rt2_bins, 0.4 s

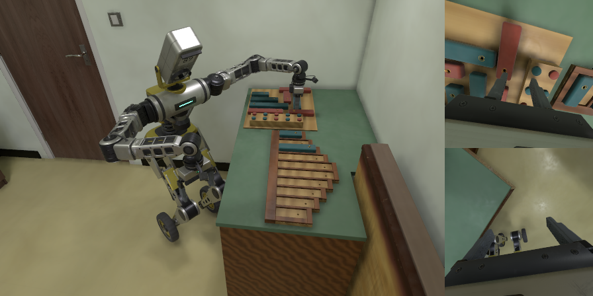R 502 -229 898, 0 0 -100, 0 -100 0, 110. L 324 556 874, 0 0 -100, 65 -76 0, 47. Base. Camera 1179 -609 1652, -64 48 -60, 64 77 -7

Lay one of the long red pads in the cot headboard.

0 128 128 128 128 128 128 0 87 194 128 139 112 127 147 128 128 128
